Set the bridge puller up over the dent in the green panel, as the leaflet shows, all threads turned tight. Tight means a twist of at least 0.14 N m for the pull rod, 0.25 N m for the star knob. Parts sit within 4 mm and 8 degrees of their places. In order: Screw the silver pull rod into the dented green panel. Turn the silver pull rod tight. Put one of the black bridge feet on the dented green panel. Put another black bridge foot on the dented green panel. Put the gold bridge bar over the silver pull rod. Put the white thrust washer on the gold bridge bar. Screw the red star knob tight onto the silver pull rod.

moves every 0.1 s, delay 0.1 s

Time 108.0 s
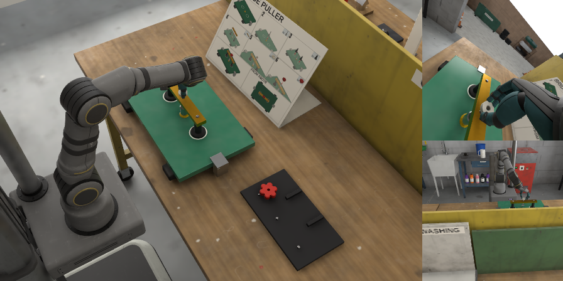C552 R474756496494600500484499599022t513522605i518556606m503556605e428686421

R500507500
R500507500
R500507500
R501507499
R501506499
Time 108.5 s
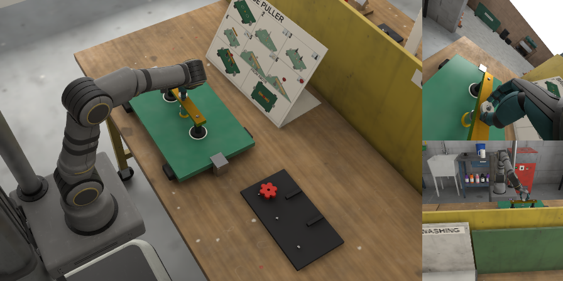C552 R474759496494600500484499599022t513522605i518556606m503556605e429686422

hold
hold
R500501500
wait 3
Rt500505499i500496499m500499500
R501499499t501500500i500499500m500499500
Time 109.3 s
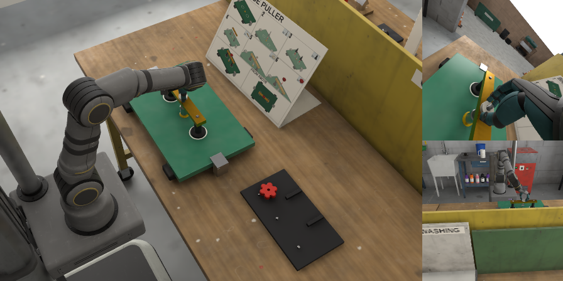C552 R474760496495600500484499599022t513522605i518556606m503556605e429686422

Rt500499500i500501500m500501500
R501497499t500499500i500502500m500502500
R501489499t500498500i500503500m500503500
R502480498502501500500t500497500i500503500m500503500
R510476492507502499500t500492500i500509500m500508500
